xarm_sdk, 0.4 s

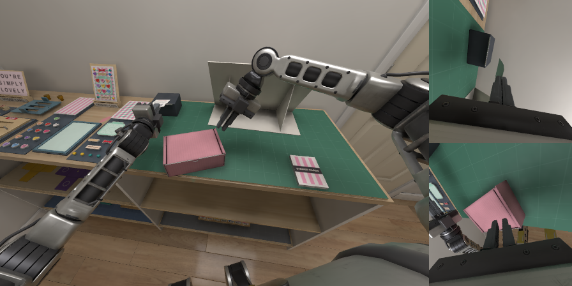R 475 -132 143, 1 51 -86, -33 -81 -48, 9. L 640 82 145, 97 -24 -6, 6 -2 100, 0. Base. Head -14 45. Camera 119 -19 435, 69 -17 -71, -24 -97 0
right.set_servo_cartesian([475.4, -131.8, 143.2, -150.7, 8.9, -17.1])
right.set_gripper_position(72)
left.set_servo_cartesian([640.3, 81.6, 144.8, 93.6, 0.0, 76.1])
left.set_gripper_position(0)
base.move(0.0, 0.0, 0.0)
head.move(-13.6, 45.0)

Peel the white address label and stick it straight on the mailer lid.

right.set_servo_cartesian([484.1, -118.0, 145.2, -156.5, 14.3, -32.9])
right.set_gripper_position(74)
left.set_servo_cartesian([575.4, 57.4, 151.7, 95.3, -0.1, 79.6])
head.move(-13.5, 45.0)
